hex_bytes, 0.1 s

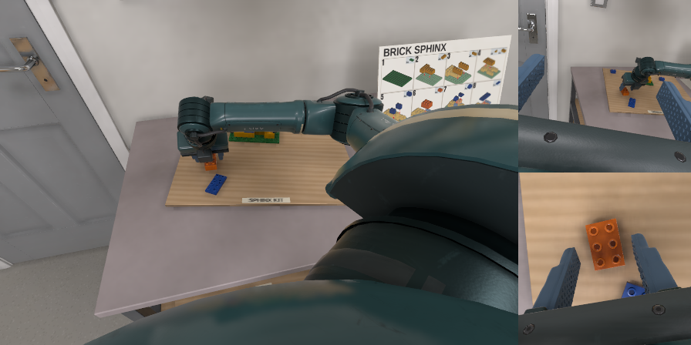R -136 444 481, -7 89 45, 99 0 16, 51. L -369 58 -44, 10 7 99, 99 5 -10, 110. Base. Head -44 47. Camera 493, 0 73 69, 100 0 0

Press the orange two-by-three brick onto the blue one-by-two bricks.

7E27F6838800800800883800800800800800800000800800800800800
